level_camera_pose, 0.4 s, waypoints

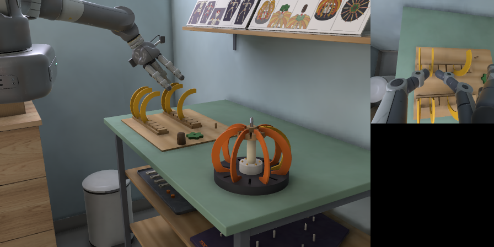R -89 273 1466, 51 85 13, 40 -10 -91, 12, tips 0 -18 176, 30 125 157, 0 17 178, -30 124 157. Base. Camera 414, -1 29 96, 100 3 0
R478568617551585513540490409012t500500500i500500500m500500500r500500500 B500500500

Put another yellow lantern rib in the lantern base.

R481575617551585513539490408012i500499500r500499501
